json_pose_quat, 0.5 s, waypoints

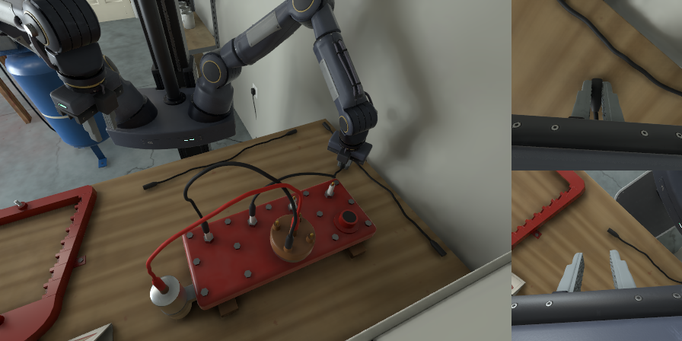R 431 -50 278, -12 -23 -97, -88 48 0, 34. L 372 569 22, -19 17 -97, 67 75 0, 13. Base. Camera 884 230 628, -65 7 -76, 11 99 -1
{"right": {"position": [0.431, -0.050, 0.278], "rotation": [0.110, 0.507, -0.852, 0.067], "gripper": 0.034}, "left": {"position": [0.372, 0.569, 0.022], "rotation": [0.119, -0.354, -0.927, -0.045], "gripper": 0.013}, "base": [0.000, 0.000, 0.000]}

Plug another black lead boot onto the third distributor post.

{"left": {"position": [0.400, 0.549, 0.109], "rotation": [0.049, -0.351, -0.935, -0.018], "gripper": 0.000}}
